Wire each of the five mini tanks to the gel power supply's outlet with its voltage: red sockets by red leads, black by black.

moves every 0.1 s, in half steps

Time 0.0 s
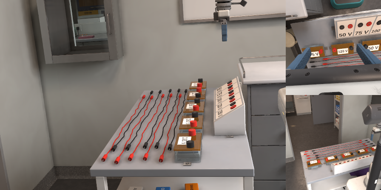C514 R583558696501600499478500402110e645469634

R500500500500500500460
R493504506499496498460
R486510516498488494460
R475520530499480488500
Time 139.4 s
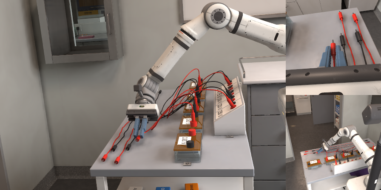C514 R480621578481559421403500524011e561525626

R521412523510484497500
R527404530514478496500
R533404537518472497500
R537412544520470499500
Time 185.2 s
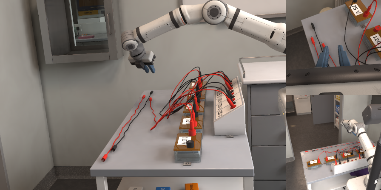C514 R497591706534570563588499453021e564523648

R486562554517466493500
R487568551517466493500
R486578547517468495500
R487586543515472496500
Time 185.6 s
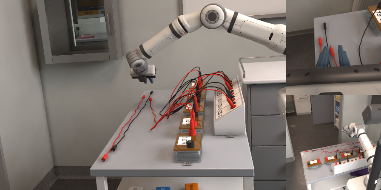C514 R494606717521560577597499475021e562527650

R491580529512480499500
R497564513506490500500
R501534502
R500510500
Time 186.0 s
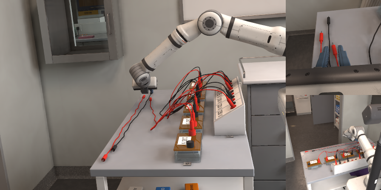C514 R493617719516557581598499481021e560533652

R500500500
hold
R501502502500498500500
R503510510500488500500
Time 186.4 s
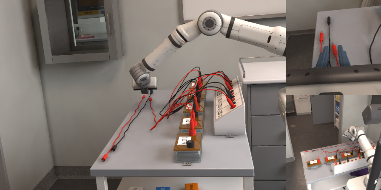C514 R493618720515557581598499483021e560533652

R507522519500480500500
R508534521500480500500
R507540517500484500500
R503536510
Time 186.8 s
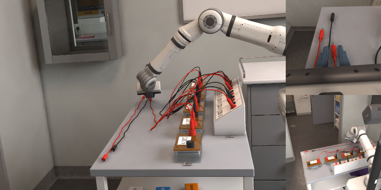C514 R494625724504557582600499495021e561532654

R501524504500496500500
R500510500
hold
hold
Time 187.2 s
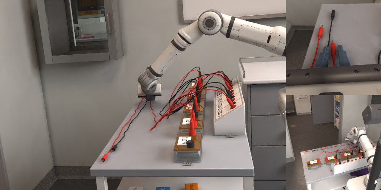C514 R494627724503557582600499496021e561533655

R500500500500500500478
hold
hold
hold
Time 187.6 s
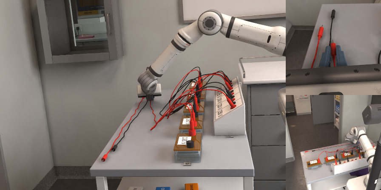C514 R494627724503557582600499496012e561534655

hold
hold
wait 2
R501478496498502501500
R501452489498504501500
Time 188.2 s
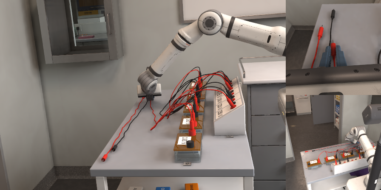C514 R494626724504557582600499496011e561533655

R507422479494510500500
R515408471488518501500
R519402464484526502500
R524404458482530503500
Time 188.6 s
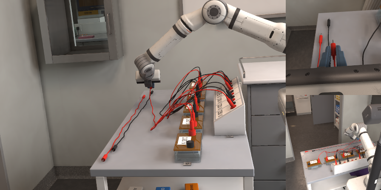C514 R497608718512563577599500484011e566521652

R526414451480532503500
R528424445481534505500
R533434437481534507500
R537444430481534507500
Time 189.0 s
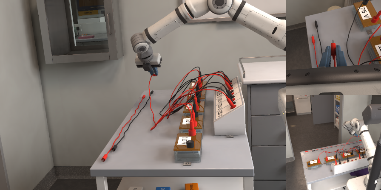C514 R502593709525572565594499465011e571512649

R541452422482534509500
R541460416482534509500
R544466411484532511500
R546472409484532511500
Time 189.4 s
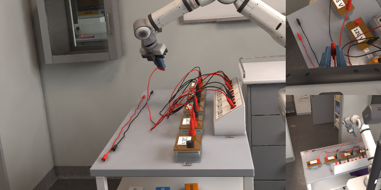C514 R511583690533582546582500442011e577503644

R549474406485534512500
R549476408485534512500
R552478409485534514500
R555480412485534514500
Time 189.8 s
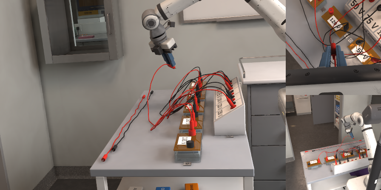C514 R521578671534589530566500425011e588492639

R559482420488534516500
R564482424488534516500
R570484429490534517500
R573486434490534517500
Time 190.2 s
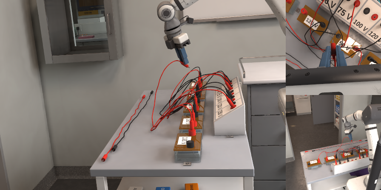C514 R535574655528595515546500411011e603481635

R579488441493532519500
R582490444493532519500
R583492448495532518500
R582496453495532518500
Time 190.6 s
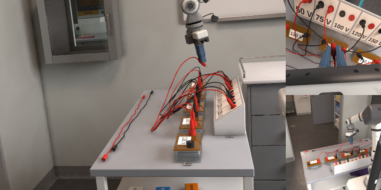C514 R552572644517598505524500403011e625472631

R578502458497532519500
R574510459497534519500
R563526464497532519500
R550544472499532519500
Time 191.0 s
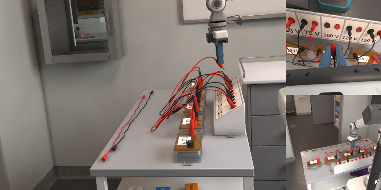C514 R567575635503600500501500400011e646469629

R530568481500530516500
R511586489502526516500
R499584496503516510500
R494564502
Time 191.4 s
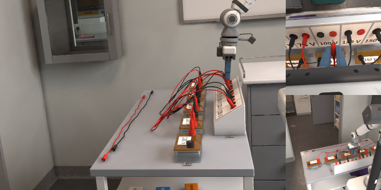C514 R571591633493600502483501401011e644469628

R496534501501502502500
R498512501
hold
hold
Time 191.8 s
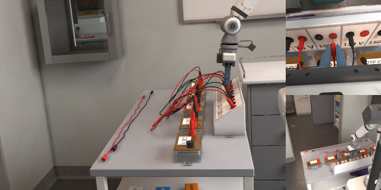C514 R571595633492600502482501402011e640470629

hold
hold
hold
R504506499
R508512498
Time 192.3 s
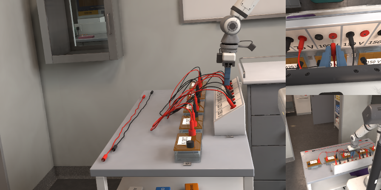C514 R571595633492600502482501402011e640470629

R510516497
R508516498
R508514498
R510514497
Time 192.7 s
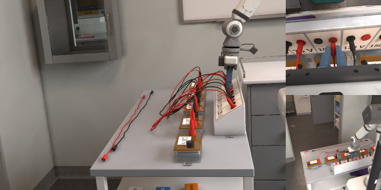C514 R572598632492600502482501402011e639470629

R512516499
R512516499
R512518499
R514522498499500496500
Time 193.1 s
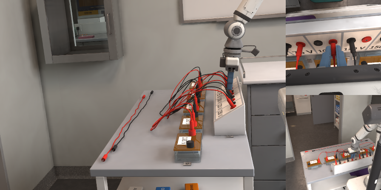C514 R573600632490599502482501402011e639470629

R514522498
hold
hold
R508508498
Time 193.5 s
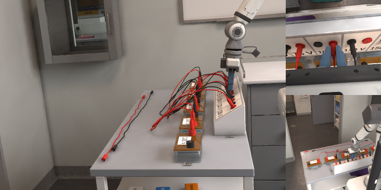C514 R573601632489599502482500402011e638470629

R504504499498500494510
R504502499
hold
hold
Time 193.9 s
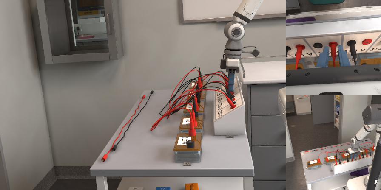C514 R574601632492600502482500402021e638470629

hold
hold
R500474500
R499448498500502500500
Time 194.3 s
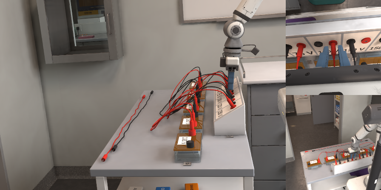C514 R574598632492600502482500402021e639470629

R492420492499508496500
R475410486497516490500
R452416478496524485500
R438434471495528481500
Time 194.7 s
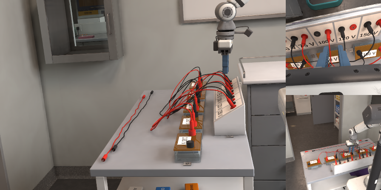C514 R567580628500600500469500405021e646469628

R424458465492532479500
R417478461490534480500
R410492458488532480500
R407498457488532480500
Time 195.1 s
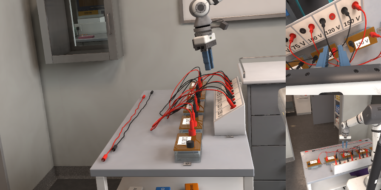C514 R552576621512599494451501413021e627472627

R407502455486532481500
R404504454485532483500
R404506454486532485500
R404506454486532485500
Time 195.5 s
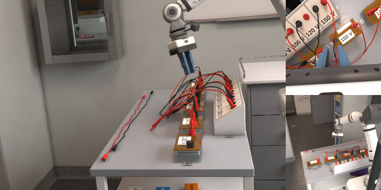C514 R530577610523595479430502429021e604480626

R404506454484532486500
R402506454482534488500
R402506454481534491500
R402504452481532491500
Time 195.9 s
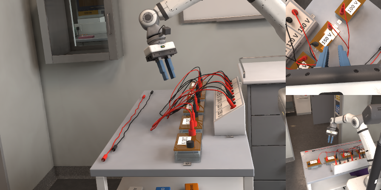C514 R510578600525589462415501447021e586493625

R400504453479532491500
R400506453479534491500
R401510457479534493500
R405514457480534495500
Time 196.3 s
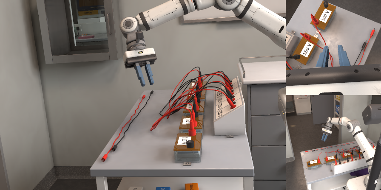C514 R490580590520581445405502468021e571509625

R410522458478534496500
R415532461477534498500
R420546466477534500500
R427558468477534500500
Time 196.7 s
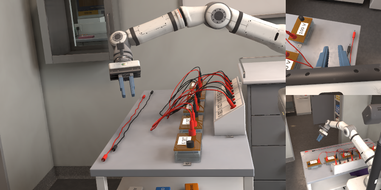C514 R473588582507571430400501491021e561525625

R436574472477534500500
R444588476478532502500
R454596482482530503500
R461598486485526504500
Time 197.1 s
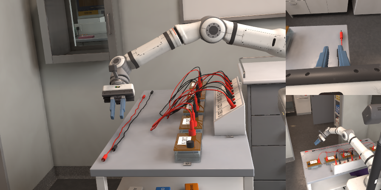C514 R462606577491560421401502513021e555538626

R475586492491516505500
R489566497497508503500
R498534499
R500512500
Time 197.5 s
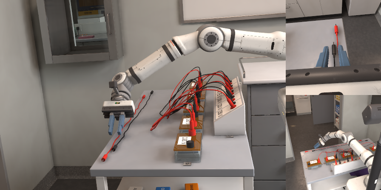C514 R459617576486558420402501518021e553546625

R500502500500500500500
hold
hold
R499510488500502500500
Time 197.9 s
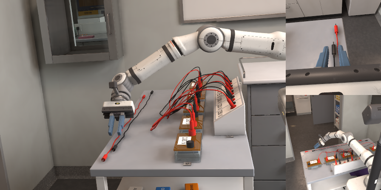C514 R459618576486558420402501518021e553546625

R498524478
R498538476500502500500
R497538482
R500532492500502500500
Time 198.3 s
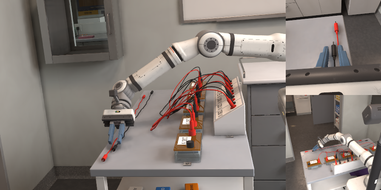C514 R459625571485558420402501519021e552551623

R501522496
R500512500
R500504500
hold
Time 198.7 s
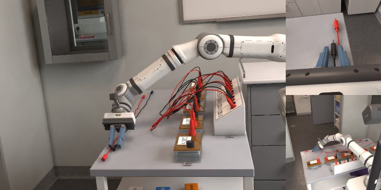C514 R459627571484558420402501520021e552553623

R500500500500500500479
hold
hold
hold
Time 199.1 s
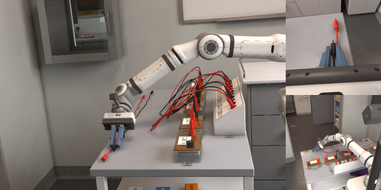C514 R459627571484558420402501520012e552553623

hold
hold
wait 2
R503476503
R504450507504500499500
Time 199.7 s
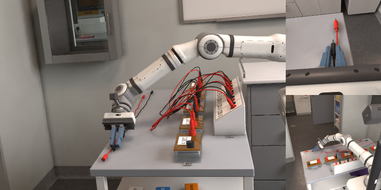C514 R459626571485558420402501520011e552551623

R509420510514498498500
R515406510524494496500
R519402509529492494500
R524408510533492493500
